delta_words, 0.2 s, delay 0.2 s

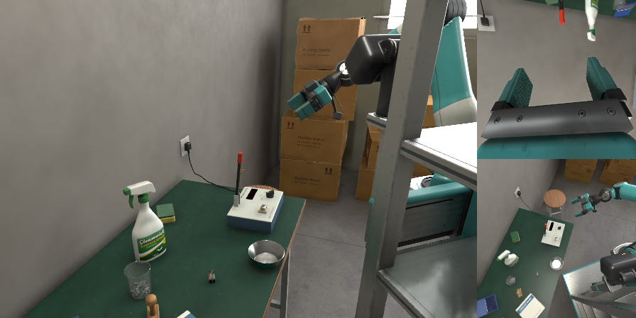R 187 275 1071, -81 58 -6, 14 9 -99, 82. Camera 1355, 0 39 92, 100 1 0

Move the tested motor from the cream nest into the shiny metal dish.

R left 33 down 90 near 21 tipaway 10 ccw 20 tipright 5 close 6
